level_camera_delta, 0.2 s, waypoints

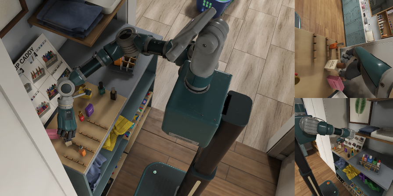R -282 1224 586, -37 91 -18, 44 0 -90, 32, tips 15 23 125, 24 70 126, 6 71 126, -10 40 66, -21 39 59. Base. Camera 1321, 5 84 54, 100 -6 0

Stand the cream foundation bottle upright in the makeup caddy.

R500507499500500500485t500508498i499496499m500497499r500499500l500500499 B500500500
